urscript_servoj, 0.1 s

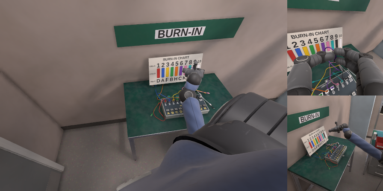R joints -10 12 32 127 35 -62 82, 522 -776 335, 50 -75 -44, -82 -57 4, 0, tips 0 -12 158, 15 4 159, -15 11 161. Torso joints 941. Base. Head -35 50. Camera 115 -51 952, 53 -36 -77, -57 -82 0
servoj([-0.1831, 0.2025, 0.5503, 2.2081, 0.6095, -1.0806, 1.4248])
rq_move(255)
set_thumb([0.000, -0.012, 0.158])
set_index([0.015, 0.004, 0.159])
set_middle([-0.015, 0.011, 0.161])
set_torso([0.941])
set_base([0.000, 0.000, 0.0000])
set_head([-0.6096, 0.8740])

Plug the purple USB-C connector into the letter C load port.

servoj([-0.0850, 0.1960, 0.4288, 2.1148, 0.9103, -0.9391, 1.2769])
set_thumb([0.000, -0.008, 0.156])
set_index([0.015, 0.002, 0.158])
set_middle([-0.015, 0.005, 0.157])
set_base([0.000, 0.000, 0.0002])
set_head([-0.6075, 0.8730])
